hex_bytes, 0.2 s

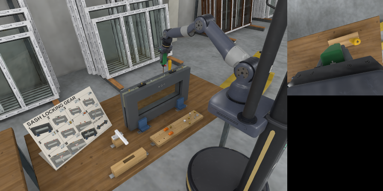R 124 654 1454, -16 97 20, 78 0 63, 42. Base. Camera 1629, -3 57 82, 100 6 0

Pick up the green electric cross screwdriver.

7527AC661800800800B60800800800
